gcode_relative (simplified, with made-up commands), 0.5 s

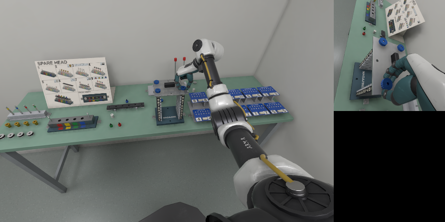R 585 -412 245, 0 0 -100, 74 67 0, 20, tips 12 28 125, 23 63 126, 5 62 125, -10 43 56, -22 42 51. Base. Head -28 45. Camera 69 -43 713, 62 -33 -71, -47 -88 0

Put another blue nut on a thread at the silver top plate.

G91 G1 X0.1 Y0.7 Z0.3 A-0.1 B0.2 C-51.2 S5.0
